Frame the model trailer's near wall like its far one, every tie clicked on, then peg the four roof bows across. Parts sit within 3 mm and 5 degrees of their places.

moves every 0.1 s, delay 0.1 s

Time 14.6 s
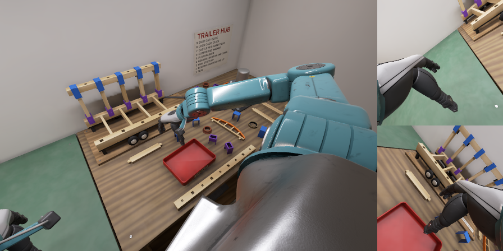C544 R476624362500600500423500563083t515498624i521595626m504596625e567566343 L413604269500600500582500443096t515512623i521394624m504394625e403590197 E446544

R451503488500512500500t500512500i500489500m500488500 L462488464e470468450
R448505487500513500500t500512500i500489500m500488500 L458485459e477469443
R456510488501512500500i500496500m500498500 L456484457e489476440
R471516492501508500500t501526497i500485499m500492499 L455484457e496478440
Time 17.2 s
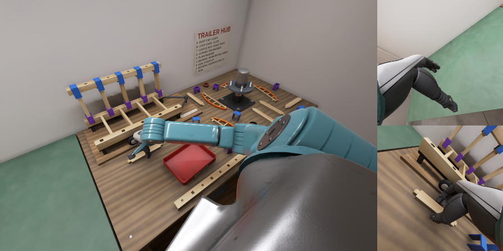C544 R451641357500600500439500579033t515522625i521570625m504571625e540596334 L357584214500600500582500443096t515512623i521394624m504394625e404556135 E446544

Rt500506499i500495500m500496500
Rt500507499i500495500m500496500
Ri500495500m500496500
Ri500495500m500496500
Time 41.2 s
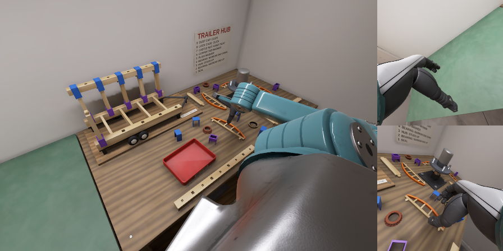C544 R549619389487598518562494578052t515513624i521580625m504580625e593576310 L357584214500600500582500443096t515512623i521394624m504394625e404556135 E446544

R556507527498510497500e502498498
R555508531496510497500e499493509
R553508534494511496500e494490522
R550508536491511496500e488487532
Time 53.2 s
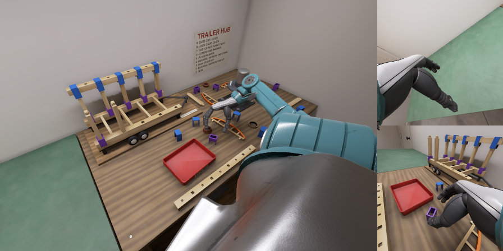C544 R525627377482581445405500530058t515510624i521583626m505583626e571585330 L356584214500600500582500443096t515512623i521394624m504394625e404556135 E446544

R500507500
hold
hold
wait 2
R497503499t500506500i500496500m500495500
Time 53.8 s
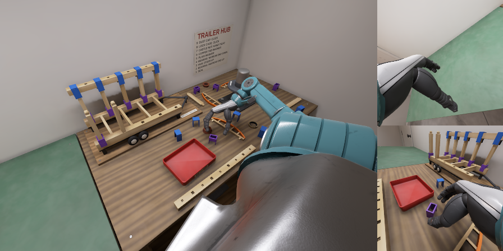C544 R525630377483582445404500529058t515510624i521583626m505583626e570585331 L357584214500600500582500443096t515512623i521394624m504394625e404556135 E446544

R495507497
R494511494t500506500i500496500m500495500
R494514491t500504500i500494500m500494500
R495513492t500504500m500494500
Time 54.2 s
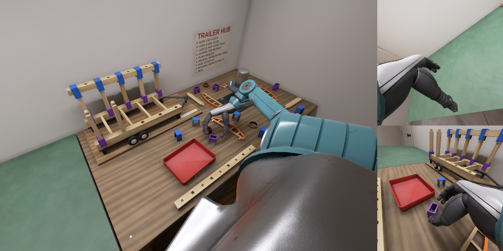C544 R523634375483582445404500529046t515517624i521578626m505577626e570588329 L357584214500600500582500443096t515512623i521394624m504394625e404556135 E446544

R497509494t500504500i500494500m500494500
R499505497t500504500i500493500m500494500
Rt500504500i500493500m499494500
R500500500t500504500i500493500m499494500
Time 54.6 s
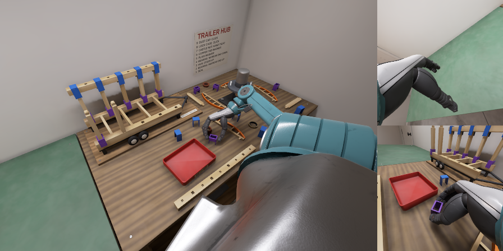C544 R522637373483582445404500529033t515521625i521570626m504569626e570589327 L357584214500600500582500443096t515512623i521394624m504394625e404556135 E446544

Rt500504500i500493500m500494500
Rt500501500i500493500m500494500
Rt500504499i500496499m500498499
Rt501513497i499493497m500497498
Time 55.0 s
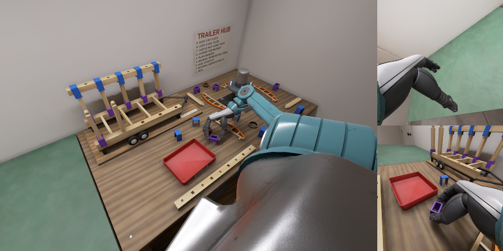C544 R522637373483582445404500529028t515521625i521564626m504564626e570589327 L357584214500600500582500443096t515512623i521394624m504394625e404556135 E446544

Rt501521495i499490496m500496498
Rt502522494i499488495m500494497
Ri500486496
Rm501493498
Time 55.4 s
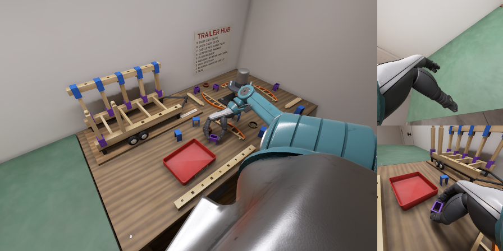C544 R522637373483582445404500529026t515524624i521565625m504565625e570589327 L357584214500600500582500443096t515512623i521394624m504394625e404556135 E446544

Rm501493498
R500499500
R500494500
R500487500e507494500
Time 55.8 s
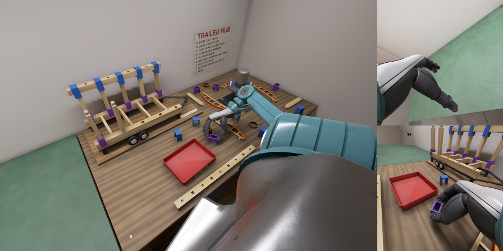C544 R522636373483582445404500529026t515524624i522565626m504565626e570589327 L357584214500600500582500443096t515512623i521394624m504394625e404556135 E446544

R497476500
R491466500500501500500
R478464499500504501500
R465465499500507501500
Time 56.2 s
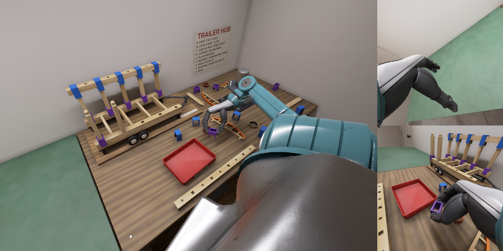C544 R519625373483582445405500531026t515524624i522565626m504565626e573586328 L357584214500600500582500443096t515512623i521394624m504394625e404556135 E446544

R455468499500509500500
R449469498500510500500
R447469498500511501500
R447469498500511501500
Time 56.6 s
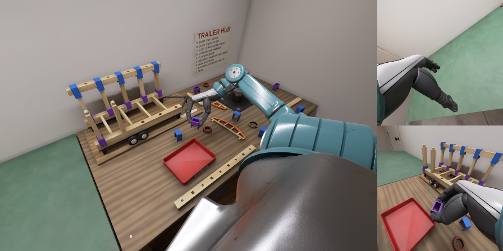C544 R496610372475582449411500545026t515524624i522565626m504565626e570585330 L357584214500600500582500443096t515512623i521394624m504394625e404556135 E446544

R447470498500511501500
R447470498500511501500
R446470499500511501500
R446469499500511501500
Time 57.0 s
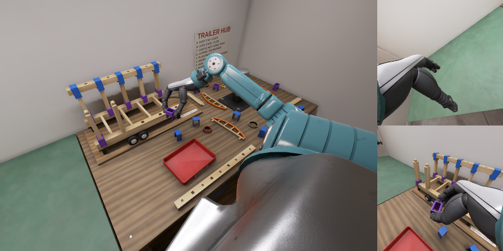C544 R473597371467582453418500558026t515524624i522564626m504565626e563581338 L357584214500600500582500443096t515512623i521394624m504394625e404556135 E446544

R447469499500511501500
R447470499501511500500
R446470499501511500500
R446470499500511501500
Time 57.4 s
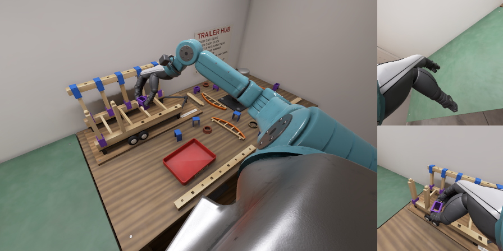C544 R451584371460582459428500570026t515524624i522564626m504565626e548576347 L357584214500600500582500443096t515512623i521394624m504394625e403556135 E446544

R449473499500510501500
R456478498501509501500
R469491498501506500500
R483504499500503500500
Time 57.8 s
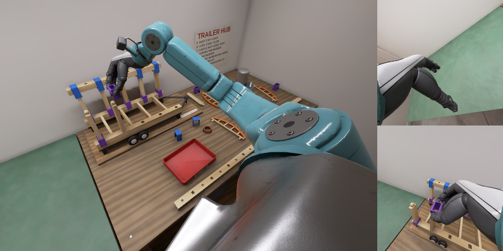C544 R433575370455582464437499578026t515524624i522564626m504565626e532575349 L357584214500600500582500443096t515512623i521394624m504394625e404556135 E446544

R493510500
R498509501500501501500t503521494
hold
hold
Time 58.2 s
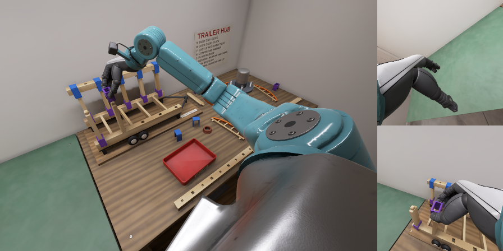C544 R430578370454582465439499579026t516524624i522565626m504565626e528576349 L357584214500600500582500443096t515512623i521394624m504394625e404556135 E446544

hold
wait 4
R501501500500500501500
R503503500500501504500
R503504500500501505500
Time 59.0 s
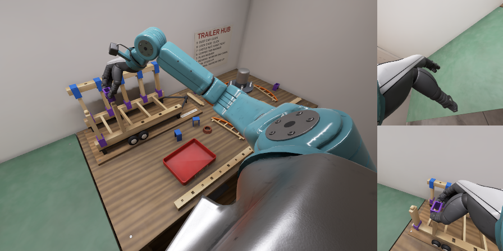C544 R430578370454582465439499579026t516524624i522565626m504565626e528577348 L357584214500600500582500443096t515512623i521394624m504394625e404556135 E446544

R502505500
R500505500
R499506500
R500506500
